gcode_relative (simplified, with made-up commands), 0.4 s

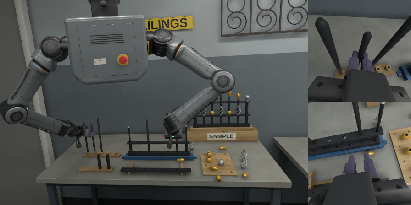R 142 -304 937, 70 -18 -70, -24 -97 0, 22. L 412 196 916, 76 -42 -50, -49 -87 0, 11. Base. Camera -1088 -66 1468, 97 -11 -24, -12 -99 -6

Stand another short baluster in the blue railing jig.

T2 G91 G1 X-8.1 Y1.9 Z51.8 A0.0 B0.1 C-0.2 S0.0
